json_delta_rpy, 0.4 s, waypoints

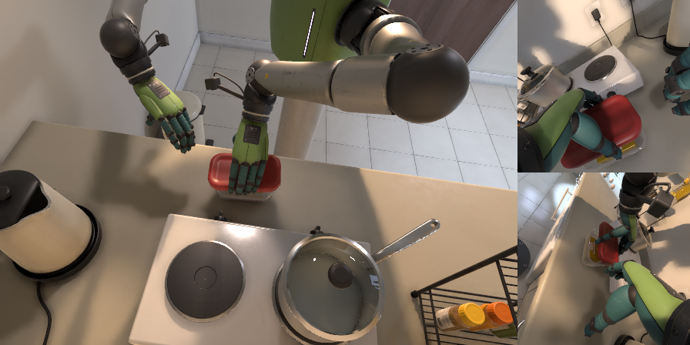R 518 73 139, 19 9 -98, -45 89 0, 96, tips 15 -15 122, 21 107 123, 4 108 124, -13 108 121, -28 105 102. L 429 231 108, 14 -5 -99, -60 -80 -5, 94, tips 15 9 124, 21 -100 125, 4 -99 126, -13 -99 122, -28 -105 101. Camera 644 574 721, -35 -42 -83, -83 55 7

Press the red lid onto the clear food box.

{"right": {"position": {"x": -0.1, "y": 0.1, "z": 0.0}, "thumb": {"thumb_x": -0.7, "thumb_y": -0.8, "thumb_z": -0.5}, "index": {"index_x": 0.0, "index_y": 0.7, "index_z": 0.1}, "middle": {"middle_x": 0.1, "middle_y": 0.2, "middle_z": 0.0}, "ring": {"ring_x": 0.1, "ring_y": 0.2, "ring_z": -0.1}, "little": {"little_x": -0.4, "little_y": 1.4, "little_z": -0.9}}, "left": {"position": {"x": -2.2, "y": -13.0, "z": -26.3}, "rotation": {"roll": 0.6, "pitch": 0.5, "yaw": -0.3}, "grip": 0.83, "thumb": {"thumb_x": -0.3, "thumb_y": -42.4, "thumb_z": 2.0}, "index": {"index_x": -1.0, "index_y": 26.3, "index_z": 2.2}, "middle": {"middle_x": -0.1, "middle_y": 12.9, "middle_z": 0.4}, "ring": {"ring_x": 0.6, "ring_y": 8.0, "ring_z": 1.0}}}
